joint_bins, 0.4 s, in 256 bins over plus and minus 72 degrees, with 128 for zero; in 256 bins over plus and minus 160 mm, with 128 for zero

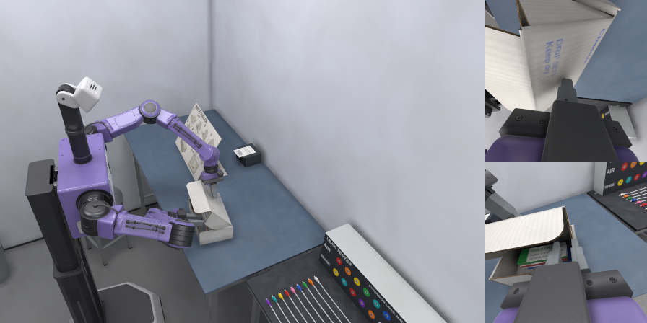R joints 82 26 51 122 -147 -118 166, 469 -80 945, 95 -2 -33, -3 -100 -3, 22. L joints 104 20 54 77 -34 -56 145, 572 32 970, 1 -38 -93, 100 4 -1, 0. Torso joints 835. Base. Camera 197 -1261 2222, 29 74 -61, 94 -34 4

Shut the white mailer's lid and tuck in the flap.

154 121 133 140 160 151 74 38 128 128 128 128 128 128 128 2 128 128 128 128
